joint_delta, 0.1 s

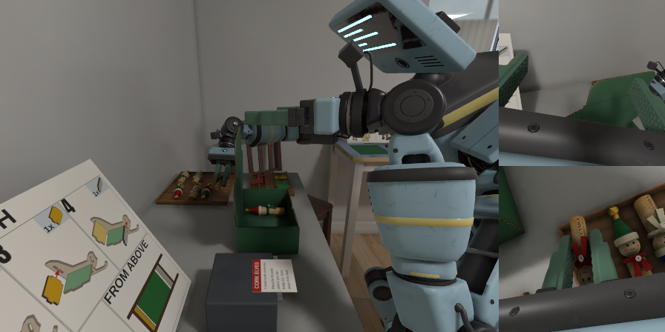R joints 108 18 -62 53 -80 73 -57, 694 -61 61, 8 68 -73, 99 -11 0, 19. L joints 71 35 7 142 -132 82 17, 510 263 330, 93 -37 -7, -37 -93 -6, 110. Torso joints 301. Base. Camera 479 718 396, 14 -93 -33, -99 -14 -2

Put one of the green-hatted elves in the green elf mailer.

R509559476632457476666496
